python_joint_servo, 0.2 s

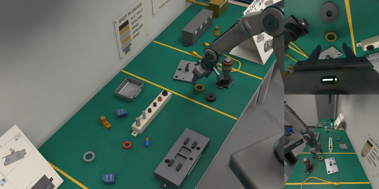R joints -4 30 9 115 -15 18 13, 578 106 69, 32 7 -95, -19 98 0, 72. Torso joints 478. Base. Camera -353 720 1117, 66 -23 -72, -40 -91 -8
arm.servo_j([-0.072, 0.516, 0.158, 2.000, -0.254, 0.306, 0.235])
arm.gripper.move(0.072)
torso.move(0.478)
base.move(0.000, 0.000, 0.000)

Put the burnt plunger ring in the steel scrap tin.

arm.servo_j([-0.014, 0.421, 0.220, 1.971, -0.210, 0.434, 0.186])
